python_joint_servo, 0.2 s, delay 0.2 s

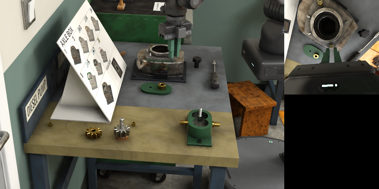R joints -31 40 84 0 56 95, 529 209 950, -1 0 -100, -90 -44 1, 13. Torso joints 475. Base. Camera 773 1701 1608, -8 -87 -48, -100 8 2
arm.servo_j([-0.546, 0.701, 1.462, 0.001, 0.985, 1.665])
arm.gripper.move(0.013)
torso.move(0.475)
base.move(0.000, 0.000, 0.000)

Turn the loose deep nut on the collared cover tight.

arm.servo_j([-0.518, 0.695, 1.473, 0.001, 0.976, 1.637])
base.move(0.000, 0.001, 0.004)
